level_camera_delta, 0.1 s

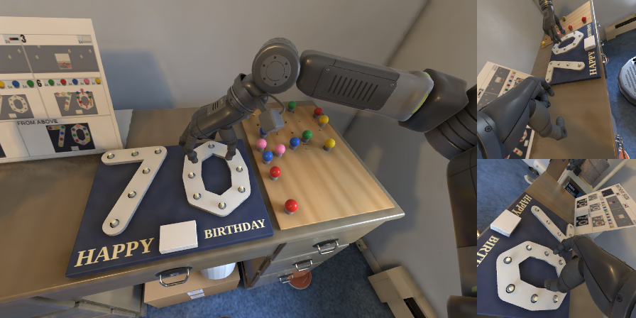R -34 323 290, 1 100 2, -100 1 -6, 60, tips 15 10 125, 23 83 126, 6 87 125, -10 40 66, -22 39 59. L -408 258 117, 0 100 0, -74 0 -68, 32, tips 16 -15 108, 16 -79 109, 6 -44 74, -10 -40 66, -21 -39 59. Base. Head -15 33. Camera 410, 6 75 66, 100 -8 0

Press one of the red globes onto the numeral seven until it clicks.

R545499502499502500480t500509500i500490500m500488500l500500500 L500500500500500500501t500500501i500499500m500500500r500500500l500500500 B500500500 E500500
